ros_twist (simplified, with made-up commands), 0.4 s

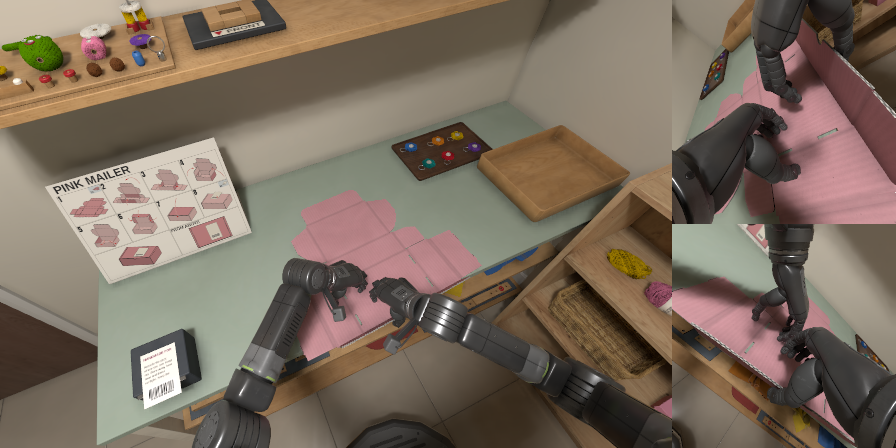R 436 -40 873, 8 3 -100, 95 31 8, 60, tips 15 9 124, 21 84 125, 4 85 125, -12 85 122, -27 84 111. L 516 34 838, 0 3 -100, -31 95 3, 60, tips 15 -9 124, 21 -83 125, 4 -85 125, -12 -85 122, -27 -83 111. Base. Camera 169 130 1640, 58 -13 -80, -28 -96 -4

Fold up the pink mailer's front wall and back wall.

right_twist: {linear: {x: -0.008, y: -0.008, z: -0.001}, angular: {x: 0.00, y: 0.00, z: 0.03}}
right_gripper: {position: 0.051}
right_thumb: {thumb_x: 0.000, thumb_y: -0.001, thumb_z: 0.000}
right_index: {index_x: 0.000, index_y: -0.017, index_z: 0.000}
right_middle: {middle_x: 0.000, middle_y: -0.018, middle_z: 0.000}
right_ring: {ring_x: 0.000, ring_y: -0.017, ring_z: 0.000}
right_little: {little_x: 0.000, little_y: 0.000, little_z: 0.000}
left_twist: {linear: {x: 0.000, y: 0.000, z: 0.000}, angular: {x: 0.00, y: 0.00, z: 0.00}}
left_gripper: {position: 0.058}
left_thumb: {thumb_x: 0.000, thumb_y: 0.000, thumb_z: 0.000}
left_index: {index_x: 0.000, index_y: 0.000, index_z: 0.000}
left_middle: {middle_x: 0.000, middle_y: 0.000, middle_z: 0.000}
left_ring: {ring_x: 0.000, ring_y: 0.000, ring_z: 0.000}
left_little: {little_x: 0.000, little_y: 0.000, little_z: 0.000}
cmd_vel: {linear: {x: 0.000, y: 0.000}, angular: {z: 0.000}}
